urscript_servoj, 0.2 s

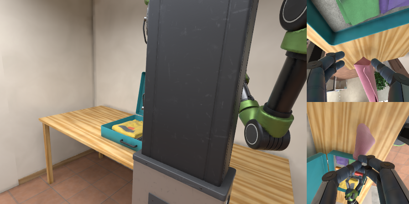R joints -35 7 124 -10 -81 -161, 480 49 414, 14 17 -97, -95 -25 -18, 0, tips 0 -1 140, 12 8 145, -12 2 143. L joints 39 7 84 61 -87 130, 480 342 223, 0 -58 -82, 93 -31 22, 59, tips 0 38 145, 12 -37 147, -12 -37 147. Torso joints 827. Base. Camera -512 -159 636, 81 54 -23, 57 -82 6
servoj([-0.6155, 0.1232, 2.1672, -0.1747, -1.4134, -2.8043]) # right
rq_move(255) # right
set_thumb([0.000, -0.001, 0.140]) # right
set_index([0.012, 0.008, 0.145]) # right
set_middle([-0.012, 0.002, 0.143]) # right
servoj([0.6821, 0.1271, 1.4635, 1.0607, -1.5169, 2.2768]) # left
rq_move(136) # left
set_thumb([0.000, 0.038, 0.145]) # left
set_index([0.012, -0.037, 0.147]) # left
set_middle([-0.012, -0.037, 0.147]) # left
set_torso([0.827])
set_base([0.000, 0.000, 0.0000])

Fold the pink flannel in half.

set_thumb([0.000, 0.016, 0.129]) # right
set_index([0.012, -0.012, 0.134]) # right
set_middle([-0.012, -0.012, 0.135]) # right
set_thumb([0.000, 0.038, 0.146]) # left
set_index([0.012, -0.038, 0.147]) # left
